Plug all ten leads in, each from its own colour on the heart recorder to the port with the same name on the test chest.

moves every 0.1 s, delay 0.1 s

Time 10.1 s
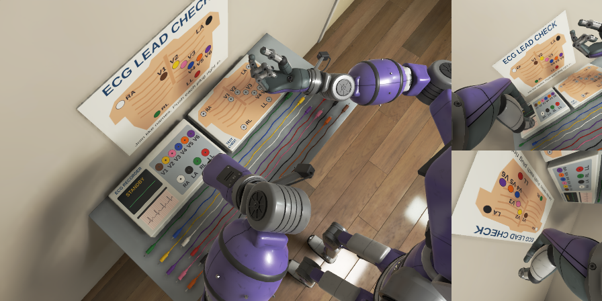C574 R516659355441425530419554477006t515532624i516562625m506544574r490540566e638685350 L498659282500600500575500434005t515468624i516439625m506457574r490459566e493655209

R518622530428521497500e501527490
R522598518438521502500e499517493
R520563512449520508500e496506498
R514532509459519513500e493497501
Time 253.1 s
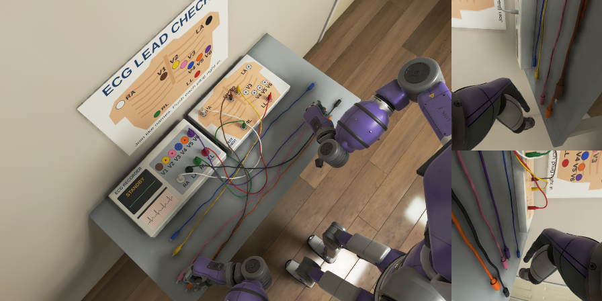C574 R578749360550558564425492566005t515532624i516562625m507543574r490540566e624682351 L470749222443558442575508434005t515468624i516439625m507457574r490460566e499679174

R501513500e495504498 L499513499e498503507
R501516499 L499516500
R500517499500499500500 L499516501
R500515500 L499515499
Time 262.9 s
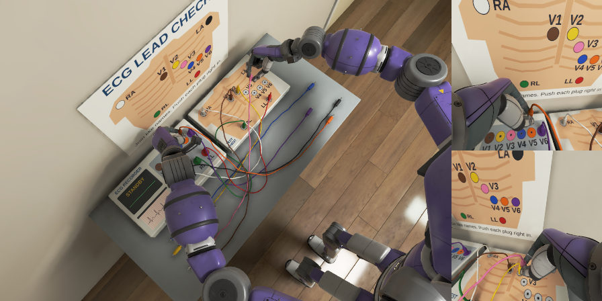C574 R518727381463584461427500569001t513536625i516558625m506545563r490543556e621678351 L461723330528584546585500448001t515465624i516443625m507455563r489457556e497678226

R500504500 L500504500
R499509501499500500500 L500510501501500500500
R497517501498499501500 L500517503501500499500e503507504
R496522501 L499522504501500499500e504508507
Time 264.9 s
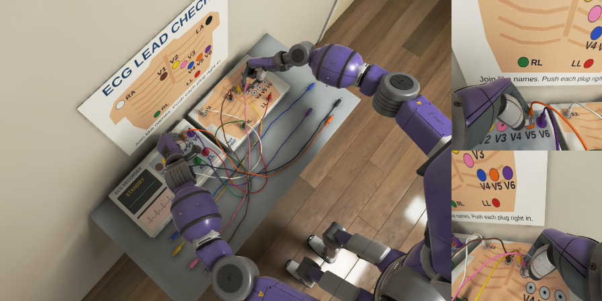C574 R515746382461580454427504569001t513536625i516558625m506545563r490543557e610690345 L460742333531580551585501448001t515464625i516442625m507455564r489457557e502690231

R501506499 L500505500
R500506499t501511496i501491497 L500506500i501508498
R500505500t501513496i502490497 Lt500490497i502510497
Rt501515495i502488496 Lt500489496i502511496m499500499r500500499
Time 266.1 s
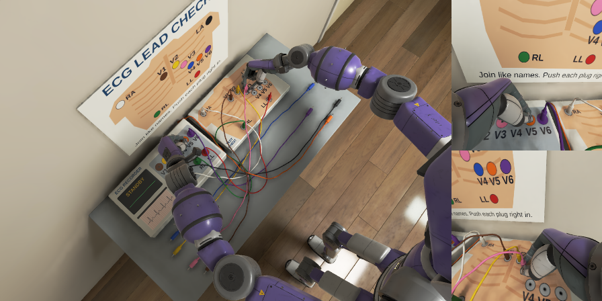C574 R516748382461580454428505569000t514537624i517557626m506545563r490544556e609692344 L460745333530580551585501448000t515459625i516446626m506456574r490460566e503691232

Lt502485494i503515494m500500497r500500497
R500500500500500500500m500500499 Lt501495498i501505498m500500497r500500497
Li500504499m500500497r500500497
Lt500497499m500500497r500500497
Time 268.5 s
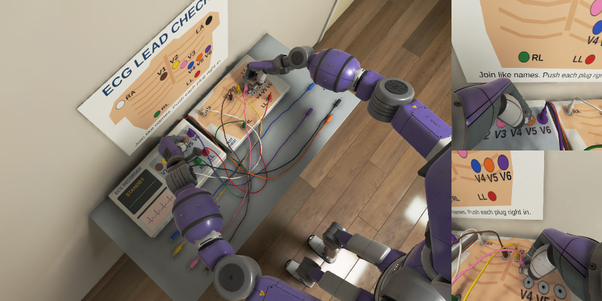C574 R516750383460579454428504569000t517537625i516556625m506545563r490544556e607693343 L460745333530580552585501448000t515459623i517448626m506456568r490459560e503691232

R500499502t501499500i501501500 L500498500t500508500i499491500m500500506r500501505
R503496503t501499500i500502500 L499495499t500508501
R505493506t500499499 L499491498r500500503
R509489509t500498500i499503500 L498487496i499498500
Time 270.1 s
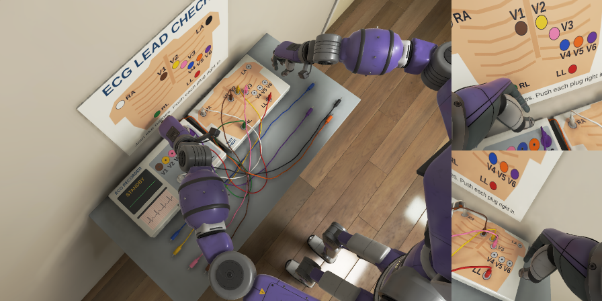C574 R543728388498600499430499571007t515532625i516562625m506544573r490540566e633669353 L461728339502593538578522442004t515467624i515439625m506456574r490460566e501680234

R522497498514500487500 L504496511496502510500
R522500498515500487500 L504498511495501511500
R522502497514500487500 L504499512495501511500
R521501498514500487500e501495500 L504498512496502510500
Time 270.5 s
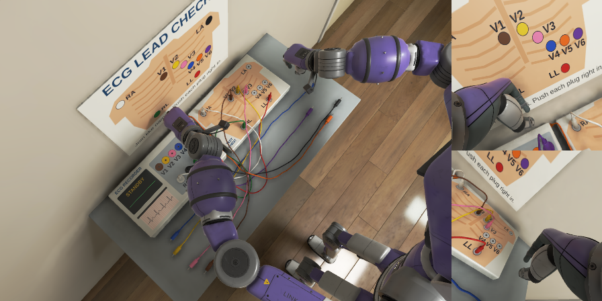C574 R554727388517596522429497571006t515532625i516562625m506544574r490540566e637667353 L462726343488594531572530438004t515467624i515439625m506456574r490460566e503678239

R522501498514501487500 L504498511496502510500
R521501498514501488500 L504499511496502511500
R523502498515500487500 L504499512495502511500
R523502498515500487500 L504499512495501511500
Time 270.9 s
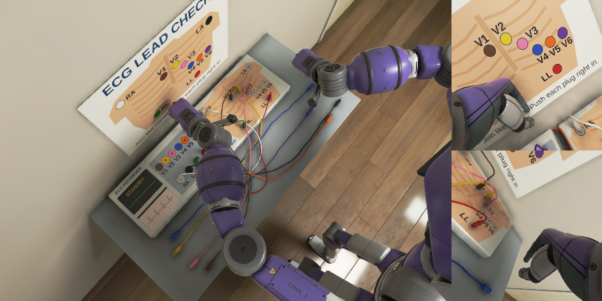C574 R564727388534584541429494570006t515532625i516562625m506544574r490540566e638666353 L463725348474593526565537434004t515467624i515439625m506456574r490460566e507677246

R521503498514501487500 L504498511496501511500
R517504498513501487500 L504499510496502510500
R512504498513500488500e487504500 L503500510496502509500
R505504499510500492500e487502500 L502500507497501507500
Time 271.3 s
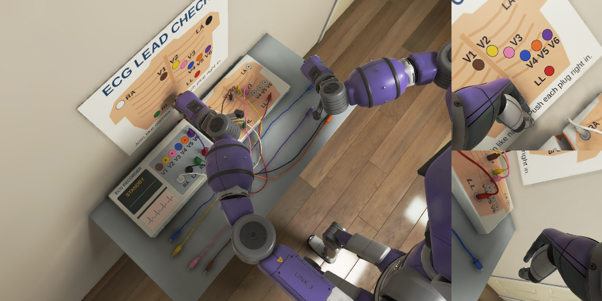C574 R573727388549566557428493569006t515532625i516562625m506544574r490540566e638668353 L464725353460589521557542429004t515467624i515439625m506456574r490460566e511677252

R501503499506500495500 L502500504498500505500
R500502500503500497500
R500500500 L500500501
hold
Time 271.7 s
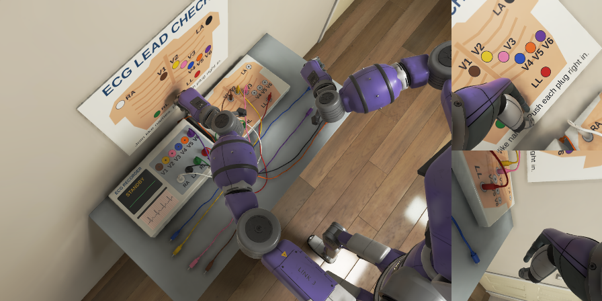C574 R574728388553557563428492569006t515532625i516562625m506544574r490540566e634668353 L465725354455587518554543428004t515467624i515439625m506456574r490460566e514677255

R500500500
hold
hold
R500504500e502510500 L501505500e498507498
R500512500499500499500e508532500 L501514499e496525496
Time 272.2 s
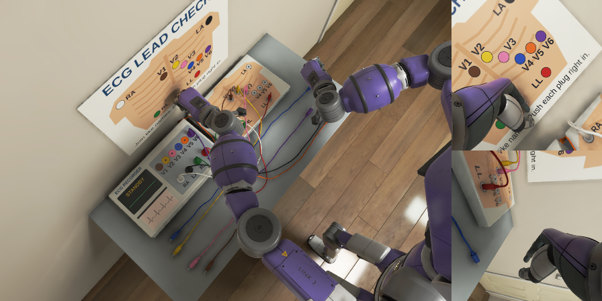C574 R574728388553557563428492569006t515532625i516562625m506544574r490540566e634668353 L465724354455587519554543428004t515467624i515439625m506456574r490460566e515677255

R501521499e511550499 L501523499499501499500e496543495
R501524500e511555497 L499525500e499548496
R501526500e509554496 L499526500e502547498
R500520501e506544497 L499519500e501539499
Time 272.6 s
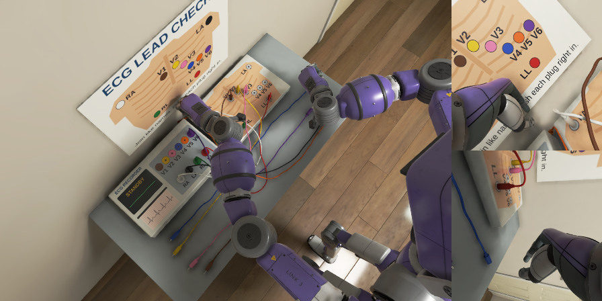C574 R575738387554558562428494569006t515532625i516562625m506544574r490540566e638687352 L465735354456588518554542427004t515467624i515439625m506456574r490460566e514693254

R500518500e504540497 L500518500e501537499
R500516500e504538496 L499516500e502535500
R500519500501500500500e503543494 L500519500501500501500e506537501
R499516501e503543492 L500514501e507535503
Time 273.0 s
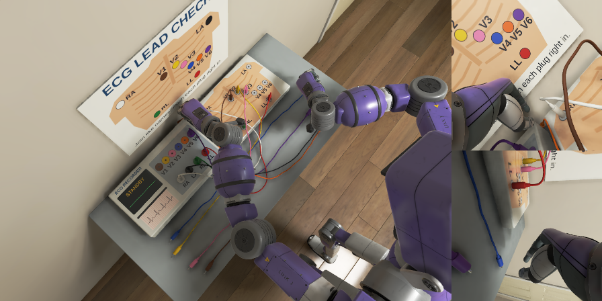C574 R575746387554557562428493569006t515532625i516562625m506544574r490540566e640705351 L465743354456588518554542427004t515467624i515439625m506456574r490460566e514710253

R499508501501500501500e502538492 L500506501e507529504
Re501526493 L499502500500499501500e507518504
Le504505502
hold
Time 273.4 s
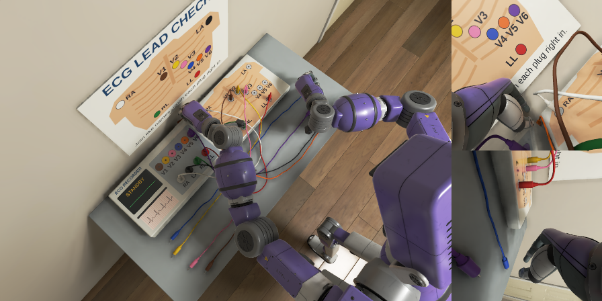C574 R574749388553558562428492569006t515532625i516562625m506544574r490540566e641721347 L465745354455587519554544428004t515467624i515439625m506456574r490460566e517722255

hold
hold
hold
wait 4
L499503501501500499500
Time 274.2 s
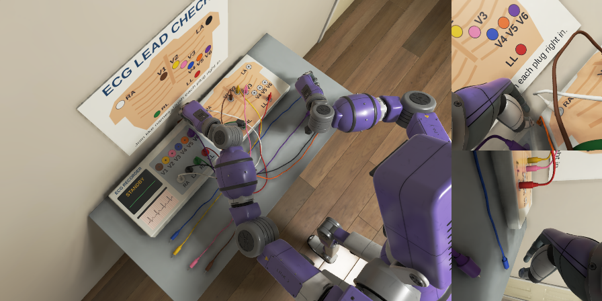C574 R574749388553557562428492569006t515532625i516562625m506544574r490540566e641721347 L465746354455587519554543428004t515467624i515439625m506456574r490460566e518722255

L497506502502500499500
L496510504503500499500
L494513504503499498500
R500500500 L495512503t500501500
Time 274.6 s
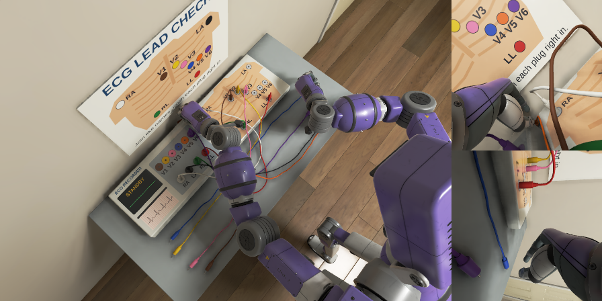C574 R574749388553557562428492569006t515532625i516562625m506544574r490540566e641721347 L463749356456587521555545430004t515466624i515439625m506456574r490460566e518722255

L497509502501500500500
L498508501501500500500
L499508501
L499507501e498496501
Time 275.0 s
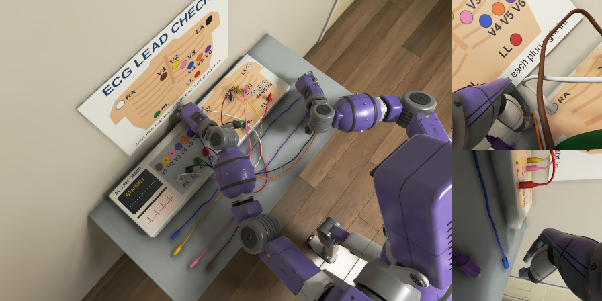C574 R574749388553557562428492569006t515532625i516562625m506544574r490540566e641721347 L462753357457587523556545431004t516466624i515439625m506456574r490460566e520722257

L499505501e497495500
hold
hold
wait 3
L500501500
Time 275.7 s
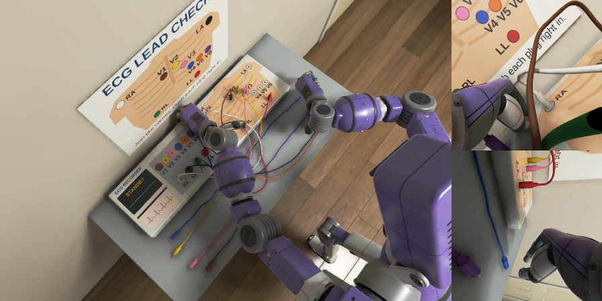C574 R574749388553557562428492569006t515532625i516562625m506544574r490540566e641721347 L462755357457587523556546431004t515467624i515439625m506456574r490460566e519720257

L500502500
L501504500
L501504500t499501501
L500504501
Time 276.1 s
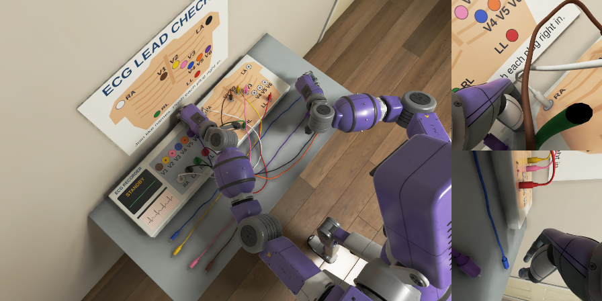C574 R574749388553557562428492569006t515532625i516562625m506544574r490540566e641721347 L462756357457587523556545431004t515467624i515439625m506456574r490460566e519721257

L500503501t499500500
Lt500499499
hold
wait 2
Lt500499500i500502500
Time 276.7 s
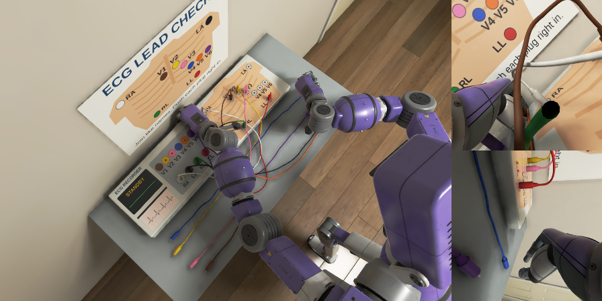C574 R574749388553557562428492569006t515532625i516562625m506544574r490540566e641721347 L462757357457587523556546431004t515467624i515439625m506456574r490460566e520721258

Lt500497500i500504500
Li500504500
Lt500497500i500505500
Lt500497500i500505500
Lt500497500i501505500
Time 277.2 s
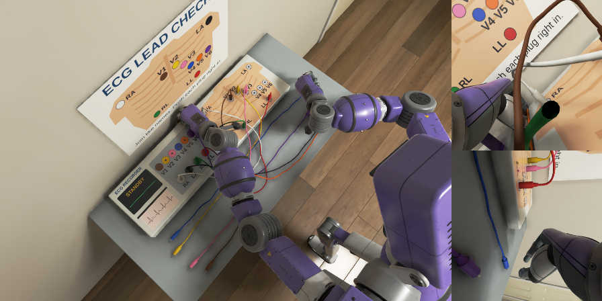C574 R574749388553557562428492569006t515532625i516562625m506544574r490540566e641721347 L462757357457587523556546431000t515464624i516443626m506456574r490460566e520721258

Lt500497500i500500499
Lt500497500i500500499
Lt500496500
hold
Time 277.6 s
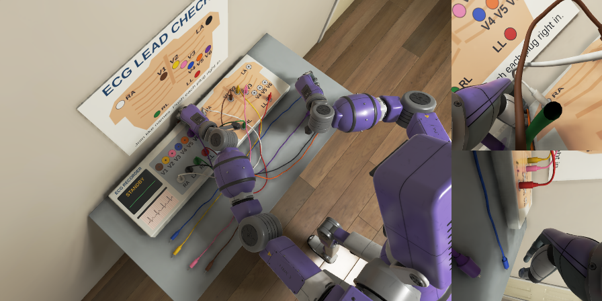C574 R574749388553557562428492569006t515532625i516562625m506544574r490540566e641721347 L462757357457587523556546431000t515461624i516444625m506456574r490460566e520721258

Lt500496500
Lt501495500
hold
Lt501496500
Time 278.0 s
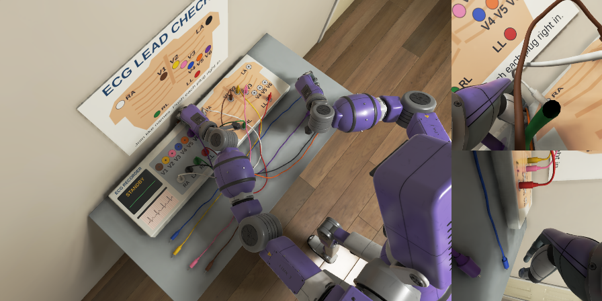C574 R574749388553557562428492569006t515532625i516562625m506544574r490540566e641721347 L462757357457587523556546431000t514457625i516444625m506456574r490460566e520721258

Lt501498499i501503499
Lt501493497i501508498m500500498r500500498
Lt502491496i502510497m500500497r500500497
Lm500500497
